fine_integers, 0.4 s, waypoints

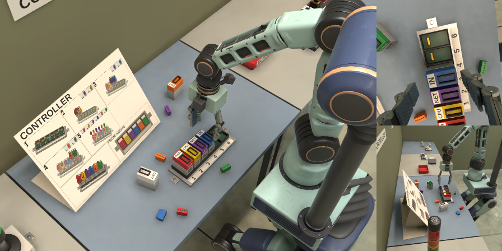R 339 82 121, 1 0 -100, -100 -5 -1, 76. Base. Camera -149 742 1167, 40 -47 -79, -76 -65 0
33887,8213,12065,-22732,21534,-76,7586,0,0,0

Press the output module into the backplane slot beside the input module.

40119,4753,15152,-26875,16219,-40,7589,2,0,0
